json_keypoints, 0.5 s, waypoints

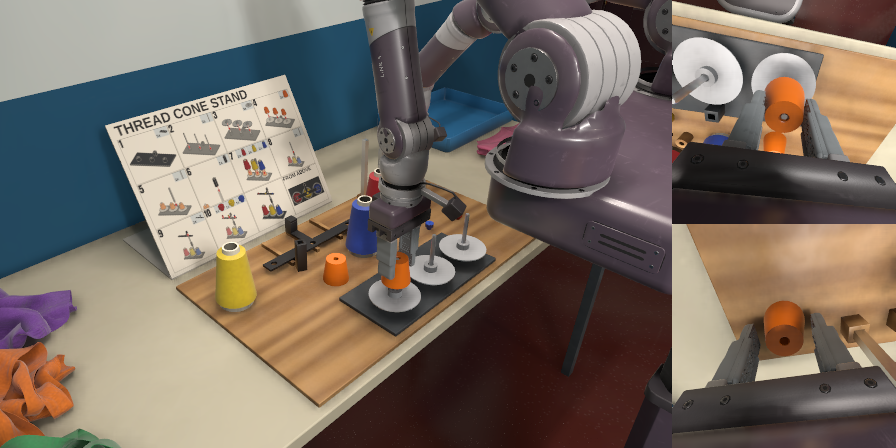R 558 -214 45, 0 1 -100, -1 100 1, 57. L 290 147 110, -1 0 -100, 0 100 0, 41. Base. Camera -178 746 656, 61 -59 -53, -70 -71 0
{"right": {"points": [558.8, -214.8, 165.0, 559.0, -252.5, 44.8, 557.9, -175.7, 45.2]}, "left": {"points": [291.0, 146.9, 230.4, 290.0, 177.4, 110.5, 290.1, 116.6, 110.4]}, "base": [0.0, 0.0, 0.000]}

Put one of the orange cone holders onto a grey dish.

{"right": {"points": [558.8, -214.8, 165.0, 558.9, -252.5, 44.8, 557.8, -175.7, 45.2]}, "left": {"points": [290.8, 146.1, 211.3, 290.2, 174.1, 91.3, 290.3, 118.3, 91.3]}, "base": [-0.2, -0.1, 0.000]}
